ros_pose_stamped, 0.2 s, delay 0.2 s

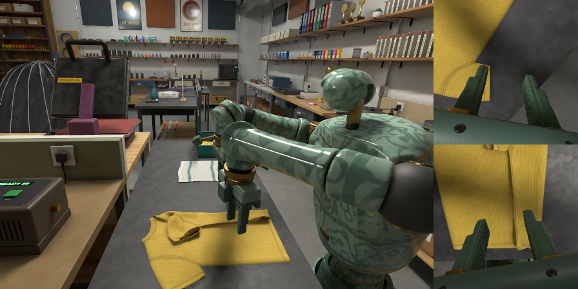R 527 -16 989, 0 -1 -100, 18 -98 1, 42. L 525 191 983, 0 -9 -100, -33 94 -8, 42. Base. Camera 634 690 1349, -11 -94 -32, -99 11 2
right_pose: {position: {x: 0.5267, y: -0.0157, z: 0.9888}, orientation: {x: 0.996, y: 0.091, z: 0.002, w: 0.004}}
right_gripper: {position: 0.0418}
left_pose: {position: {x: 0.5248, y: 0.1908, z: 0.9826}, orientation: {x: 0.167, y: -0.985, z: 0.043, w: 0.009}}
left_gripper: {position: 0.0418}
base: {forward: 0.0000, left: 0.0000, turn_left: 0.000}

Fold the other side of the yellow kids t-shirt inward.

right_pose: {position: {x: 0.5186, y: -0.0094, z: 0.9838}, orientation: {x: 0.996, y: 0.086, z: 0.000, w: 0.005}}
left_pose: {position: {x: 0.5328, y: 0.1914, z: 0.9778}, orientation: {x: 0.173, y: -0.984, z: 0.037, w: 0.004}}
base: {forward: 0.0000, left: -0.0001, turn_left: 0.000}
